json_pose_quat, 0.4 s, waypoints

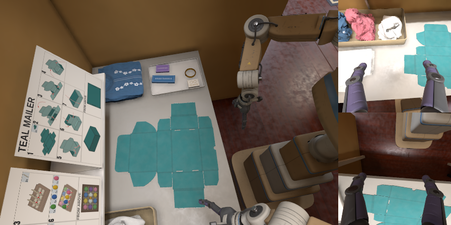R 320 -255 935, 0 0 -100, 0 100 0, 126, tips 0 -74 146, 0 74 147. L 624 200 1121, 58 -6 -81, -7 -100 2, 126, tips 0 75 146, 0 -74 147. Base. Camera 675 178 1942, -1 -46 -89, -98 18 -9
{"right": {"position": [0.320, -0.255, 0.935], "rotation": [0.001, 0.000, -1.000, 0.000], "gripper": 0.126, "thumb": [0.000, -0.074, 0.146], "index": [0.000, 0.074, 0.147]}, "left": {"position": [0.624, 0.200, 1.121], "rotation": [0.019, 0.952, -0.032, 0.304], "gripper": 0.126, "thumb": [0.000, 0.075, 0.146], "index": [0.000, -0.074, 0.147]}, "base": [0.000, 0.000, 0.000]}

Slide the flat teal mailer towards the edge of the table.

{"right": {"position": [0.320, -0.256, 0.936], "rotation": [0.000, 0.000, -1.000, 0.000]}, "left": {"position": [0.625, 0.204, 1.123], "rotation": [0.016, 0.952, -0.034, 0.303]}}
